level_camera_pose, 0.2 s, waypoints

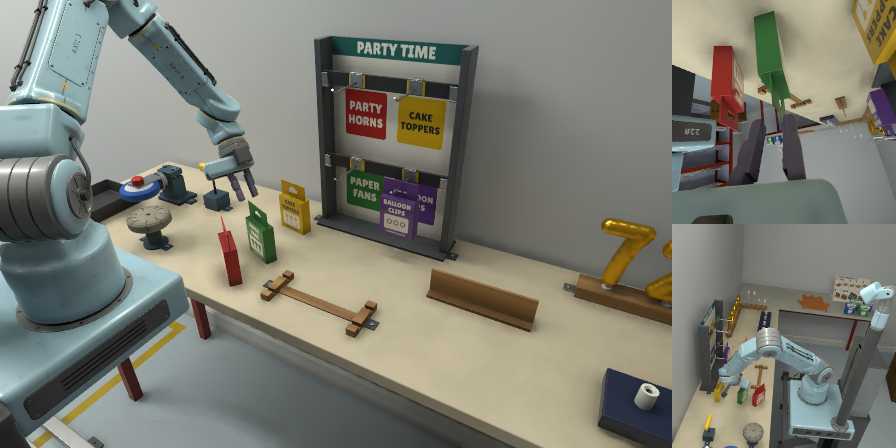R -200 446 883, 36 81 -47, 79 0 61, 21. Camera 598, -1 52 86, 100 3 0
R450612471536581453579500561021

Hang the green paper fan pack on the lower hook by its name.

R449617471536581453579500561021
